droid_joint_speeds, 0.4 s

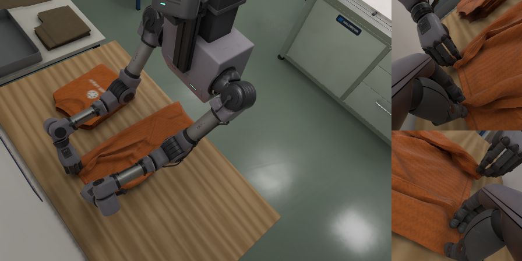R joints 28 -2 61 35 -86 -86, 528 -148 18, 0 0 -100, 7 100 0, 22, tips 15 28 124, 22 65 125, 5 66 125, -12 66 121, -32 66 109. L joints 29 -12 63 33 -85 -81, 537 38 52, 1 -12 -99, -8 99 -12, 0, tips 15 -37 125, 21 -53 126, 5 -52 127, -11 -48 122, -28 -48 109. Torso joints 554. Base. Camera 678 537 1362, -45 -31 -84, -74 65 16

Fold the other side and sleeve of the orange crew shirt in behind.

[0.00, 0.00, 0.00, 0.00, 0.00, 0.00, 0.77, 0.000, 0.000, 0.000, 0.000, 0.000, 0.000, 0.000, 0.000, 0.000, 0.000, 0.000, 0.000, 0.000, 0.000, 0.000, 0.09, -0.04, -0.32, 0.02, 0.21, -0.14, 1.00, 0.000, 0.000, 0.000, 0.000, 0.000, 0.000, 0.000, 0.000, 0.000, 0.000, 0.000, 0.000, 0.000, 0.000, 0.000, 0.000, 0.000, 0.000, 0.000]
